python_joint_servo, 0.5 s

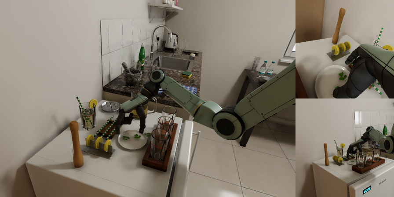R joints 29 23 81 42 -93 -47, 618 -118 53, -10 27 -96, 87 50 5, 56, tips 20 6 149, 20 110 150, 8 52 90, -13 48 80. Torso joints 714. Camera 407 459 527, 22 -87 -45, -95 -29 9
arm.servo_j([0.506, 0.395, 1.414, 0.728, -1.615, -0.828])
arm.gripper.move(0.056)
arm.move_thumb(0.020, 0.006, 0.149)
arm.move_index(0.020, 0.110, 0.150)
arm.move_middle(0.008, 0.052, 0.090)
arm.move_ring(-0.013, 0.048, 0.080)
torso.move(0.714)

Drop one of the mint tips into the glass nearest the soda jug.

arm.servo_j([0.477, 0.280, 1.652, 0.534, -1.547, -0.595])
arm.gripper.move(0.030)
arm.move_thumb(0.020, 0.024, 0.149)
arm.move_index(0.020, 0.089, 0.150)
arm.move_middle(0.008, 0.052, 0.089)
